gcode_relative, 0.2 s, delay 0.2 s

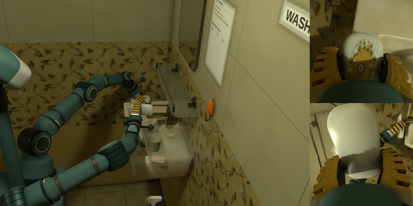R 538 386 176, 25 94 21, 6 20 -98, 59. L 614 717 33, 61 1 -79, 2 -100 0, 66. Camera 352 -1000 1092, 17 83 -53, 99 -16 5

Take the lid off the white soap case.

T1 G91 G1 X0.0 Y0.1 Z0.0 A0.0 B0.0 C0.0 S33.3
T2 G91 G1 X1.3 Y1.1 Z-8.0 A0.0 B0.0 C0.0 S31.0
